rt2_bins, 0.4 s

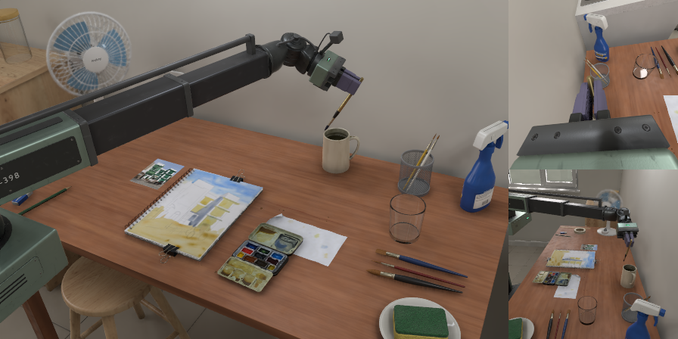R 854 -438 277, 11 -90 -43, -99 -11 -3, 7. Camera -287 -833 839, 71 44 -56, 49 -87 -6

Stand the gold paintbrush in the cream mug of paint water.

0 156 137 137 114 132 139 242
